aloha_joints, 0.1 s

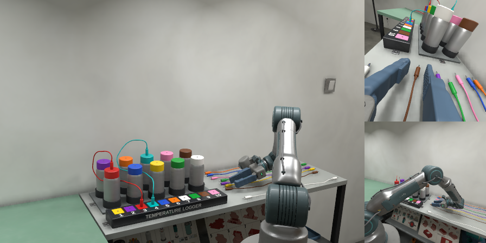R joints 54 55 83 55 91 33, 506 -313 43, 42 83 -37, 90 -43 5, 36. Torso joints 18. Base. Camera -544 979 691, 72 -66 -22, -67 -74 3
[0.949, 0.953, 1.450, 0.968, 1.586, 0.584, 0.39, 0.018, 0.000, 0.000, 0.000]

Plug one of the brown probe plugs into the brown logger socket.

[0.947, 0.949, 1.459, 0.969, 1.582, 0.581, 0.39, 0.018, 0.000, 0.000, 0.000]
